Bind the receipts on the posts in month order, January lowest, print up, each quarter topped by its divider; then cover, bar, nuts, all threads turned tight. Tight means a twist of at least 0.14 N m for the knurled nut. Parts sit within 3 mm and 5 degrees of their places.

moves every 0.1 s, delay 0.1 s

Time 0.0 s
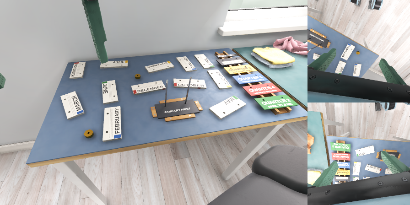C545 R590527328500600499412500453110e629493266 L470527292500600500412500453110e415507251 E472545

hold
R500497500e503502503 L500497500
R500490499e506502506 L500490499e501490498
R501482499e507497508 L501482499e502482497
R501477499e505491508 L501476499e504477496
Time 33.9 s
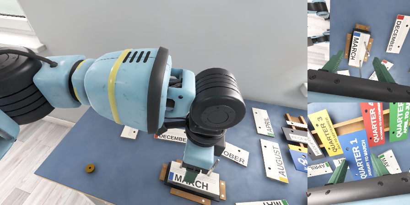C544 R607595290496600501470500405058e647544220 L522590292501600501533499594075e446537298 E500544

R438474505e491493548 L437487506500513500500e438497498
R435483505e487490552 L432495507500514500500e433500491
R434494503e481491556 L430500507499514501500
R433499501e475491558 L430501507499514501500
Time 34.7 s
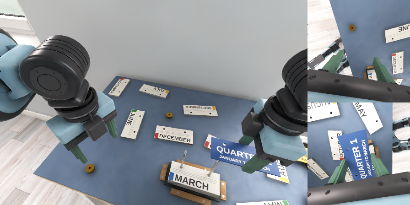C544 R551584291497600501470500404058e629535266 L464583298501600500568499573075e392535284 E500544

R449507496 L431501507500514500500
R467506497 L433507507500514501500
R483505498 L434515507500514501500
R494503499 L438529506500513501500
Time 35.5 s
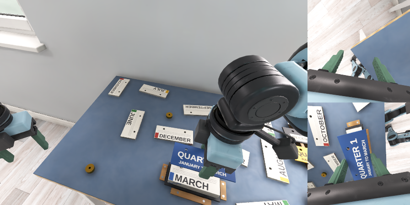C544 R531587290496600501471500404058e610534283 L409604303500600499591500542075e360546245 E500544

L481524501500504501500e497502492
L493511501e499499498
L498503501e500499500
hold
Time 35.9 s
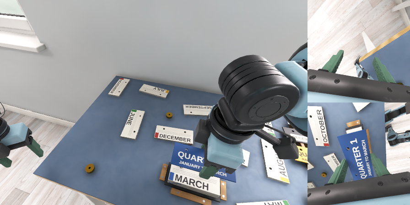C544 R531587290496600501471500404058e610534283 L402613304500600500593500537075e358547241 E500544

hold
hold
R500501500 L501500500
R500502500
R500504500
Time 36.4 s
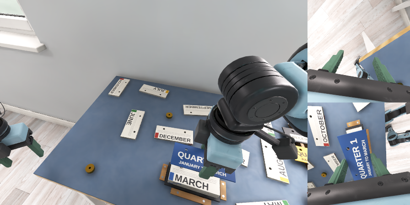C544 R531588290496600501471500404058e610534283 L402613304500600500593500537075e359547241 E500544

R500504500
R500504500
R500504500
hold
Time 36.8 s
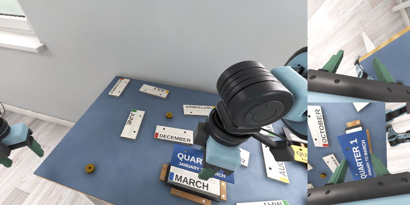C544 R531590290496600501471500404058e610535283 L402613304500600500593500537075e359547241 E500544

R500501501
hold
R500500500
R500501500
R500506500
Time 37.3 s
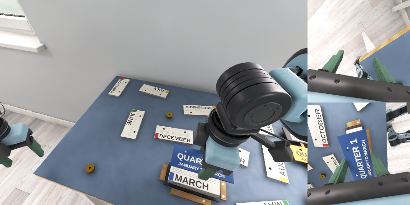C544 R531590290496600501471500404058e610536284 L402613304500600500593500537075e359547241 E500544

R500513500
R501524500
R501533500
R500536500e500517501
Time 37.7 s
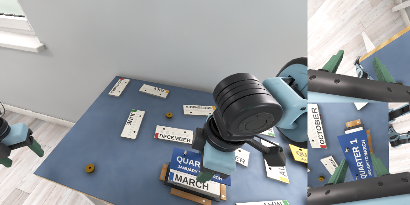C544 R531596290496600501471500404058e611539284 L402613304500600500593500537075e359547241 E500544

R500535500e498515501
R500527500
R500517500
R500509500
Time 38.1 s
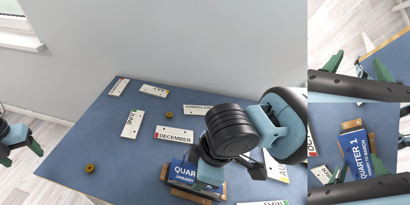C544 R531611290496600501471500404058e610546284 L402613304500600500593500537075e359547241 E500544

R500504500500500500514
R500502500
hold
hold
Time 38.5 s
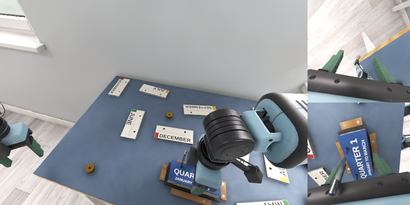C544 R531613290496600501471500404072e610548284 L402613304500600500593500537075e359547241 E500544

hold
hold
R500493500
R500483500
R500467500
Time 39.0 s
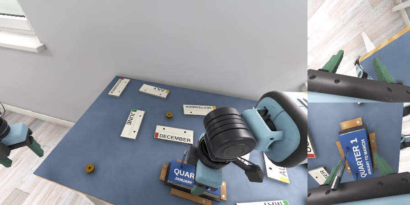C544 R531611290496600501471500404072e610547284 L402613304500600500593500537075e359547241 E500544

R502453501500499500503
R510448507501495500500e509470492
R520451515501489500500
R534466525501481499500
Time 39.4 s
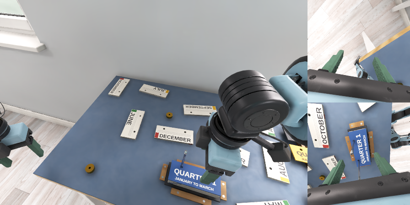C544 R534591292496600502477501403075e613537282 L402613304500600500593500537075e359547241 E500544

R545483532501475498500
R552494537501472498500
R552499537501471499500e523504477
R552501538501471499500
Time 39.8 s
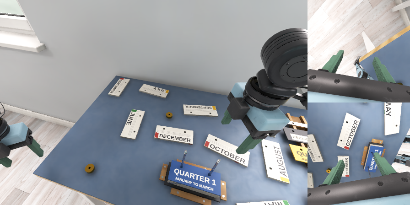C544 R554583306497600501514501401075e624535272 L402612304500600500593500537075e358547241 E500544

R553500539501471498500
R553501538501471498500
R552503538502470498500
R552512538502470498500e502504498
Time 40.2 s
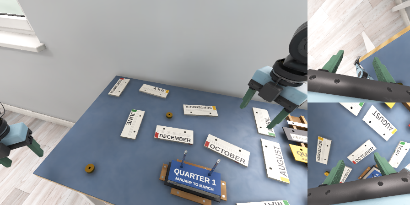C544 R577583323497600500555501417075e629537266 L402612304500600500593500537075e359547241 E500544

R550522537501472498500e498505503
R547533535501474498500e496511506
R542543532501476499500e493515510
R538548529501478499500e491517511
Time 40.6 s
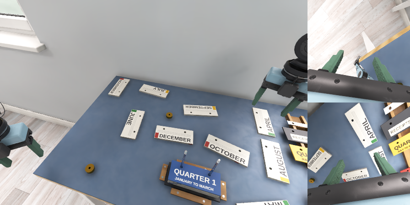C544 R599594338499600499584501446075e629540266 L402612304500600500593500537075e359547241 E500544

R534548526501480498500e488517513
R524538518501486498500
R512522510501492499500
R505511505
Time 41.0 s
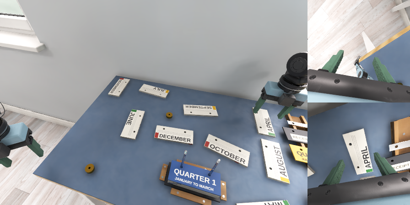C544 R612611347500600499595500469075e625547271 L402612304500600500593500537075e358547241 E500544

hold
hold
hold
R498506500
